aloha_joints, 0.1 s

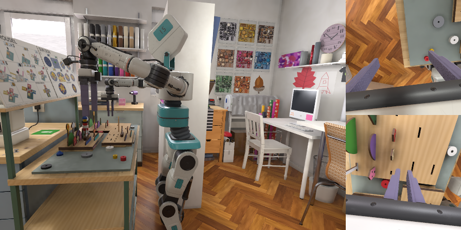R joints 93 56 -92 94 -88 90 -50, 487 -314 144, -1 0 -100, -100 2 1, 17. L joints 108 65 -85 87 97 -111 24, 456 420 289, 0 0 -100, 0 -100 0, 128. Torso joints 387. Base. Camera 253 1244 416, -17 -97 -17, -99 17 4
[1.878, 1.134, -1.490, 1.518, 1.689, -1.935, 0.412, 1.00, 1.625, 0.971, -1.612, 1.644, -1.534, 1.575, -0.874, 0.13, 0.387, 0.000, 0.000, 0.000]

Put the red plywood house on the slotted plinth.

[1.878, 1.134, -1.490, 1.518, 1.688, -1.935, 0.412, 1.00, 1.592, 0.991, -1.614, 1.499, -1.560, 1.547, -1.038, 0.13, 0.387, 0.000, 0.000, 0.000]
